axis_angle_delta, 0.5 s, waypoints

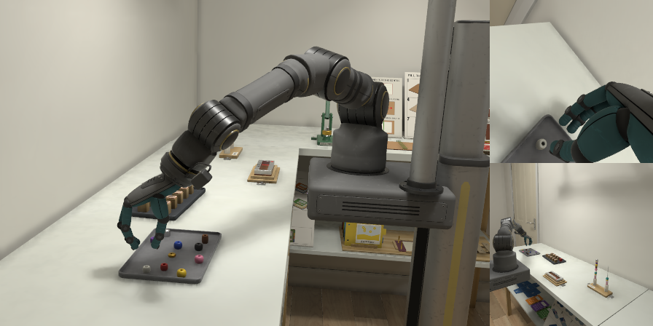R 431 509 858, 0 -1 -100, 100 10 0, 19, tips 13 23 105, 20 54 106, 6 55 105. Base. Camera 181 1262 1174, 12 -97 -23, -99 -13 3

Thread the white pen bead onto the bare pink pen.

position: -0.3 -0.1 -4.1; rotation: 0.90 -0.27 0.34 0.3; gripper: 1.9; thumb: 0.0 -0.1 0.0; index: 0.0 0.0 0.0; middle: 0.0 0.0 0.0
base: 0.0 0.0 0.0
